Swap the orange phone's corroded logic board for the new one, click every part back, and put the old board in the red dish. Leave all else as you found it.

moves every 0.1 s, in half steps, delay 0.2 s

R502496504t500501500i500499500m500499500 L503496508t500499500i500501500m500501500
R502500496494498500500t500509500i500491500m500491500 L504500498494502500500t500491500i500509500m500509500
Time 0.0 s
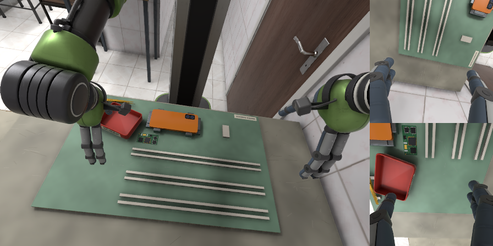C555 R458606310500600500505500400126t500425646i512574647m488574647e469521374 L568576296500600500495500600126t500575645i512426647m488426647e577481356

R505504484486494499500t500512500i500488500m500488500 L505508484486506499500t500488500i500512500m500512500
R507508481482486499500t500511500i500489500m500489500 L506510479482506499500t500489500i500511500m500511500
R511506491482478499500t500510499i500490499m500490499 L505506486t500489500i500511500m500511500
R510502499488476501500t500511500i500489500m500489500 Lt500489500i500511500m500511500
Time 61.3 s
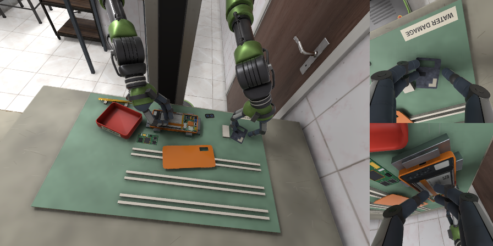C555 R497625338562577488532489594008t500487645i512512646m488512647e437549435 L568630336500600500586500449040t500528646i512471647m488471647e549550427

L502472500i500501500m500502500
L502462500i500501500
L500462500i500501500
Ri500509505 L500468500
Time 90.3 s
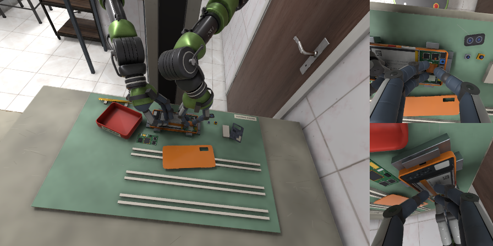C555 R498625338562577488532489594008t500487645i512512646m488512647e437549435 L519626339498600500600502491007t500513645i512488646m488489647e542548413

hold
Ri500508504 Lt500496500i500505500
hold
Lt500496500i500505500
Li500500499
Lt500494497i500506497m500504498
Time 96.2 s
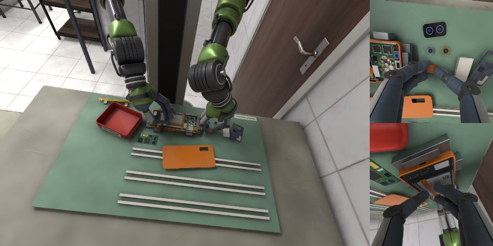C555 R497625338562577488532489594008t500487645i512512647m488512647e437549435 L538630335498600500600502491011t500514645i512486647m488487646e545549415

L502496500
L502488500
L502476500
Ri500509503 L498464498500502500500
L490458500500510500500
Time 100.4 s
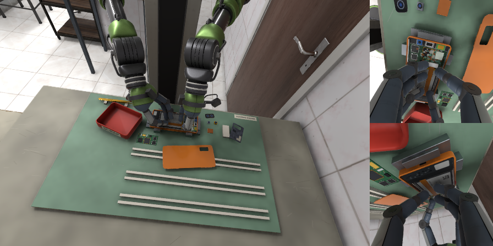C555 R497625338562577488532489594008t500487645i512512647m488512647e437549435 L513625336491599505504505400011t500515645i512487646m488487646e550549428

hold
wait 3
Lt500496500i500504500m500504500
hold
Li500504500
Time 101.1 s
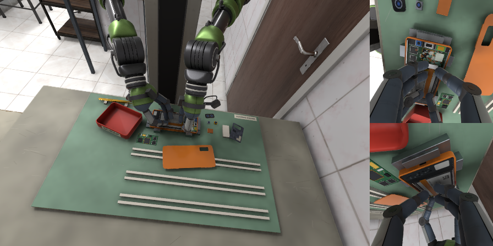C555 R497625338562577488532489594008t500487645i512512647m488512647e437549435 L513626336491600504504505400011t500515645i512487646m488487646e550549428

Lt500501500i500505500m500504500
L500504500502502500500i500506500m500504501
Li500506499m500504500
Li500507499m500504500
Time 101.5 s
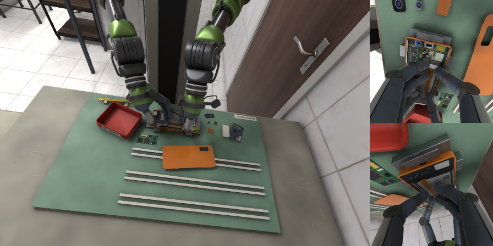C555 R497625338562577488532489594008t500487645i512512647m488512647e437549435 L513626336491600504504505400007t500514646i512488647m488491646e550549428

L502504498t500492497i500507497m500504498
Lt500485493i500512494m500508495
Lt500479490i500516492m500511493
Lm500509495
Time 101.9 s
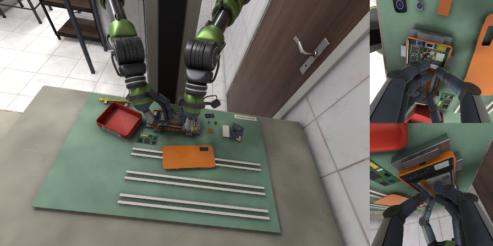C555 R498625338562577488532489594008t500487645i512512646m488512647e437549435 L513626336492600505503505400006t500515646i512490648m488495646e549550428

hold
Lt500484492m500502499
L500504500
hold
L500504498
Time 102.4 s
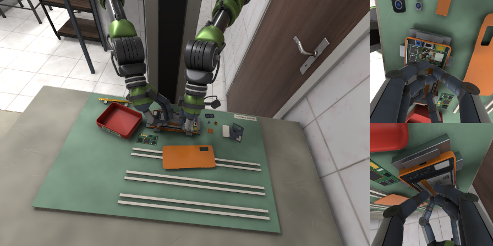C555 R498625338562577488532489594008t500487645i512512646m488512647e437549435 L513626335492600505503506400000t500511644i512488647m488503641e549550428

hold
hold
L502504498
hold
L502502498
hold
L500500498
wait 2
L502498498
hold
L502496498
L500494498
L500490498
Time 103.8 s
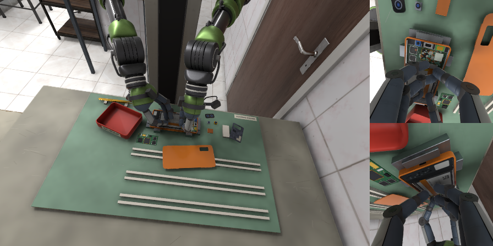C555 R498625338562577488532489594008t500487645i512512646m488512647e437550435 L513626335491599506503506400000t500511644i512488647m488503641e549550427

L500482500
L500466500
L502458500
L502460500
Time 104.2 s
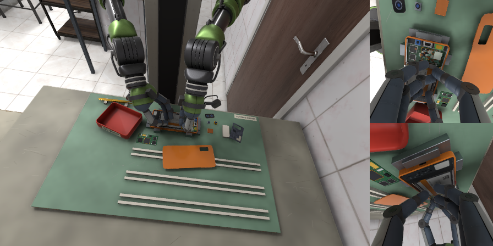C555 R498625338562577488532489594008t500487645i512512647m488512647e437549435 L513624335491599505503505400000t500510643i512487648m488503641e549550428

L502470500
L502482500
hold
hold
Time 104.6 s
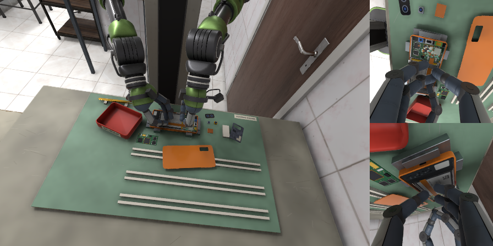C555 R498625338562577488532489594008t500487645i512512647m488512647e437549435 L513619335491599505503505400000t500510643i512487648m488503641e550549429

L500500500
hold
Lt500487494i500518492m500502500
L506502497500496500500t500489495i500516493m500500501
L511502494500492500500t500490496i500515494m500499501
L520504488500484500500t500492497i500514495m500499501
L530506484500476500500i500513495m500499501
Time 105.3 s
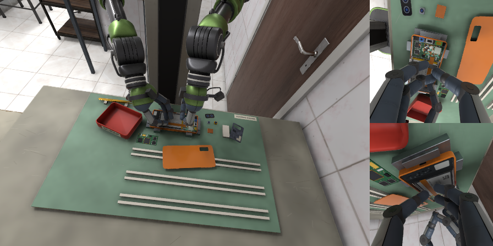C555 R498625338562577488532489594008t500487645i512512647m488512647e437549435 L513617335491599505503505400000t500510643i512487648m488502642e550549429

L539508478500468500500t500493497m500498501
L546508475500462500500i500512495
L552508472500458500500t500493497
L554510471500456500500
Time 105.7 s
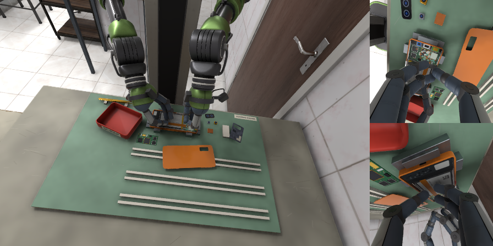C555 R498625338562577488532489594008t500487645i512512647m488512647e437549435 L517618333491599504515505401000t500510644i512488648m488501643e549550428

L554510471500454500500t500494497
L554510471500454500500
L554510473500454500500i500511495
L552510472500456498500
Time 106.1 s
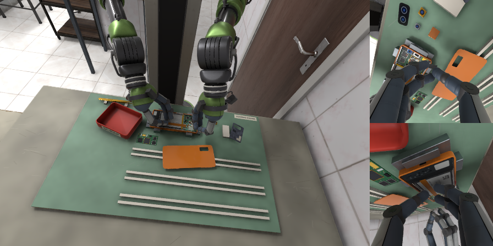C555 R498625338562577488532489594008t500487645i512512647m488512647e437549435 L525619329490599502536506407000t500510644i512488648m488500643e548550425

L544514475500462498500
L535518481500470498500
L524532487500480500500
L513542493
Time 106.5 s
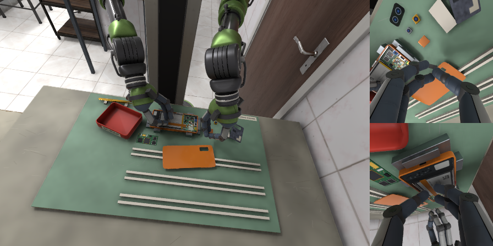C555 R498625338562577488532489594008t500487645i512512647m488512647e437549435 L534621324489599499560506420000t500510644i512488648m488500643e548549421

L506542497
L502532500
L502522500
L502516500
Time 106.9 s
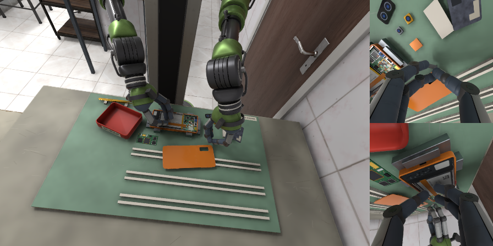C555 R498625338562577488532489594008t500487645i512512647m488512647e437549435 L537627322489599498567506426000t500510644i512488648m488500643e547549418

hold
hold
hold
hold
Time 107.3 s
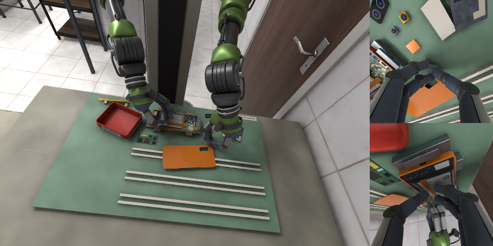C555 R498625338562577488532489594008t500487645i512512647m488512647e437549435 L537630322489599498567506426000t500510644i512488648m488500643e547549417

R501522506 Lt500494498i500511496m500499501
R501524506 Lt500496499i500509497m500496501
R501526506 Lt500500501i500504498m500492502
R501528506 Lt500502501i500501499m500489503
L502500500t500503501i500500499
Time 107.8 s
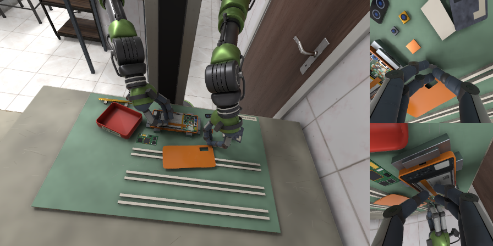C555 R498625338563577488532489594008t500487645i512512646m488512647e437549435 L537630322489599498567506426000t500510644i512488647m488499644e547549417

L502494500
L502480500
L500468500
Ri500508505 L493460503502494500500
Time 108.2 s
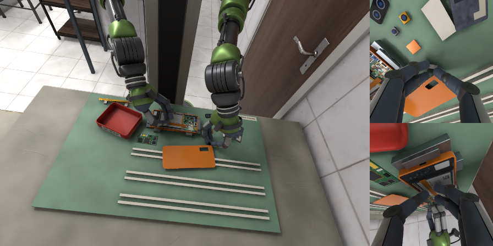C555 R498625338563577488532489594008t500487645i512513646m488512647e437549435 L537629322490599498567506426007t500513645i512488646m488489646e547549417

L483458509506484499500
L476468515508472499500
L469478518512462498500
R499528506 L465488521514456497500
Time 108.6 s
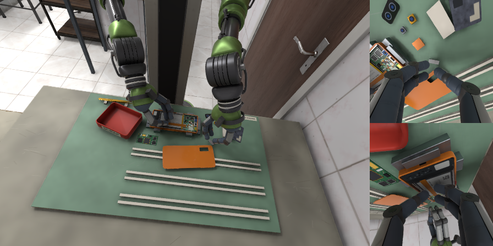C555 R498625338563577488532489594008t500487645i512512646m488512647e437549435 L536624323490599499569506428008t500513645i512488646m488489646e547549418

Ri500508506 L461492522516454497500
L462494524516454497500
L462494524516454499500
L462494524514454499500
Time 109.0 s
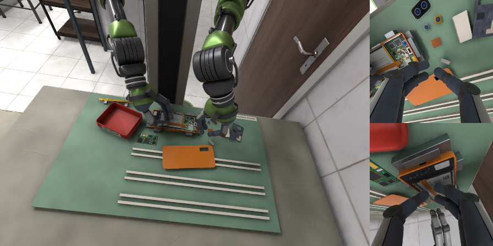C555 R498625338563577488532489594008t500487645i512513646m488512647e437549435 L531621326491600503584509446008t500513645i512488646m488488646e545549415

L462494524514454499500
L466494523514458499500
L469496520514462499500
L476496515510472500500
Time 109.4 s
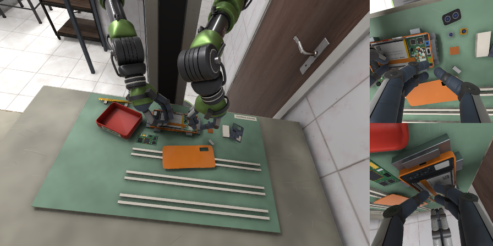C555 R497625338563577488532489594008t500487645i512512647m488512647e437549435 L524619331490599508595512471008t500513645i512488646m488488646e543548410

L485498509508480499500
L493500503
hold
hold
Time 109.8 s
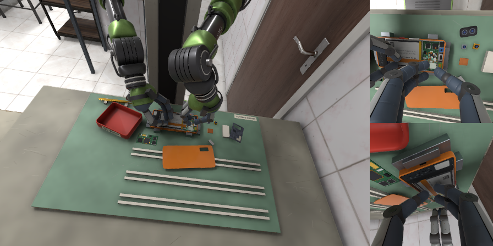C555 R497625338563577488532488594008t500487645i512512647m488512647e437549435 L520619334489599512599512489008t500513645i512488646m488488646e541547407

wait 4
L502502498
hold
hold
L502510498
L502520498
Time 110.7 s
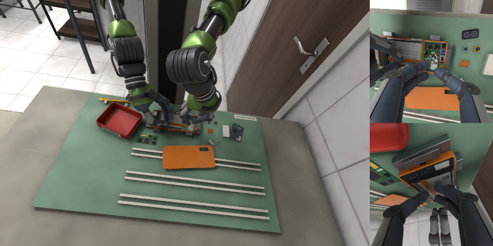C555 R497625338563577488532488594008t500487645i512512647m488512647e437549435 L519619334489599513599512491008t500513645i512488646m488488646e541547406

L502532498
L502538498
Ri500508504 L501534496
L501526496
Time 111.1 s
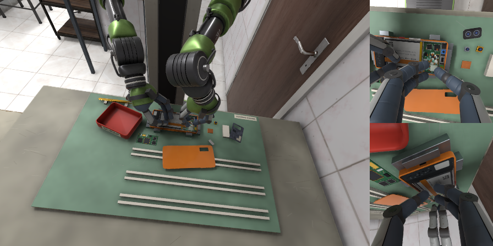C555 R497625338563577488532488594008t500487645i512512647m488512647e437549435 L519622334489599513599512491008t500513645i512488646m488488646e540547406

L502520498
L500514498
Ri500508505 L500510500
hold
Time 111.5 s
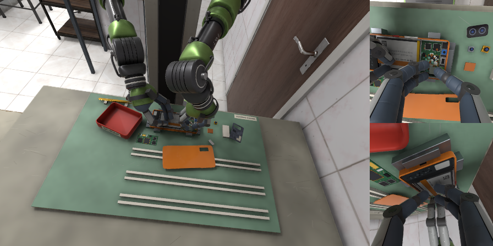C555 R498625338563577488532488594008t500487645i512513646m488512647e437549435 L519626334489599513599512491007t500512645i512488646m488488646e540547404

L502506500
Ri500508505 Lt500502502
Lt500503502
hold
Lt500504502
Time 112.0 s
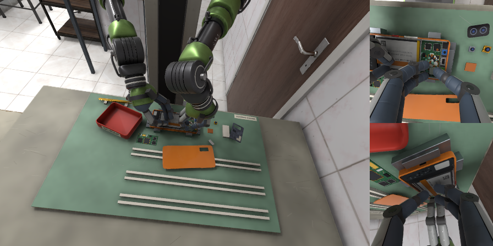C555 R498625338563577488532489594008t500487645i512512646m488512647e437549435 L519626334489599513599512491006t500511644i512488646m488488646e540547404

Lt500502501i500505500m500505500
hold
Lm500505500
Li500505500m500505500
Lt500494498i500505498m500505498
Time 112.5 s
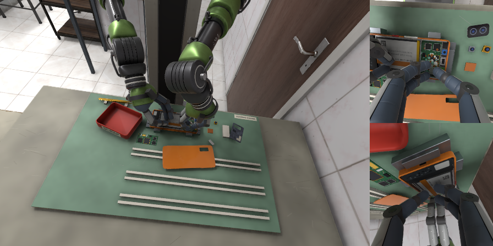C555 R498625338563577488532489594008t500487645i512512646m488512647e437549435 L519626334489599513599512491002t500511645i512492647m488492647e540547404

Ri500508506 Lt500481490i500515492m500515492
Lt500468479i500524485m500525484
Lt500463472i500525483m500530480
L498506500t500464473i500519487
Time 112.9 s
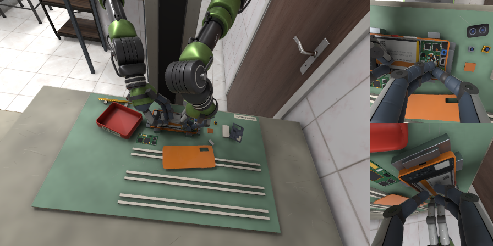C555 R498625338563577488532489594008t500487645i512512646m488512647e437549435 L519626334489599513599512491000t500510644i512501643m488494646e540547404

Li500515489
Ri500509505
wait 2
L496506501
hold
L496504501
L496502501
L494500501
Ri500509504 L494498501
Ri500509504 L494496501
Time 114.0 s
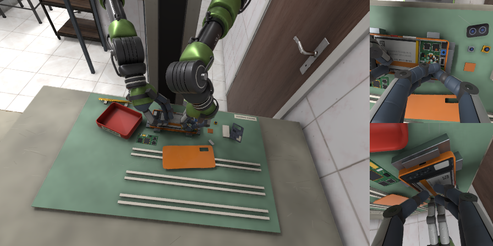C555 R498625338563577488532489594008t500487645i512512647m488512647e437549435 L519626334489599513599512491000t500510644i512507640m488493646e540547405

L494494501
Ri500509505 L494492501
hold
hold
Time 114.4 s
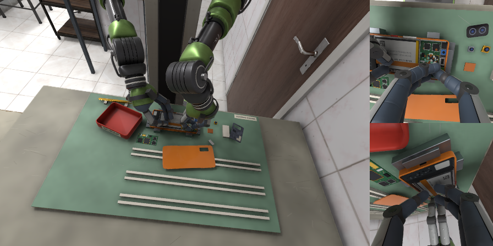C555 R498625338563577488532488594008t500487645i512513646m488512647e437550435 L519626334489599513599512491000t500510644i512507640m488493646e540547405

Li500514490
Lt500466475
L492500500
hold
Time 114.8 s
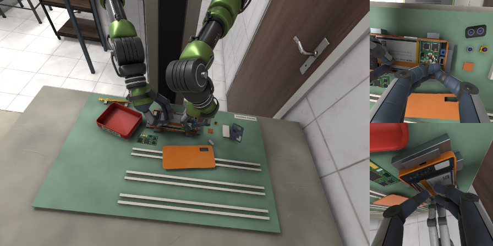C555 R498625338562577488532489594008t500487645i512512646m488512647e437549435 L519625334490599513599511492000t500508643i512507639m488492647e540547405

hold
Ri500509506
L494502499
L498504498m500532478
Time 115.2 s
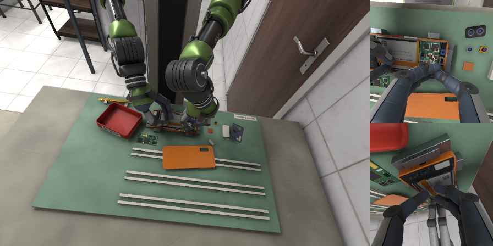C555 R498625338562577488532489594008t500487645i512512646m488512647e437549435 L519625334490599513599511492000t500508642i512507639m488492647e540547405

L502508498
L502510498
L502510500
L502510500
hold
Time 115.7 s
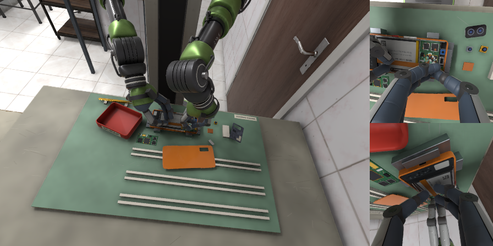C555 R498625338563577488532489594008t500487645i512512647m488512647e437549435 L520626334489599513599512492000t500508642i512507639m488492647e540547405

hold
hold
Lt500469479i500511492m500530482
Lt500481490i500501499m500519490
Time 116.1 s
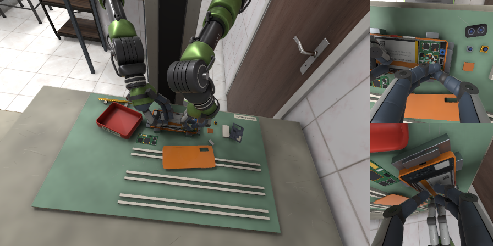C555 R497625338563577488532489594008t500487645i512512647m488512647e437549435 L520626334489599513599512491000t500508643i512507639m488491647e540547405

Lt500497500i500488505m500504498
Lt500503503i500484507m500499500
Lt500504503m500498500
hold
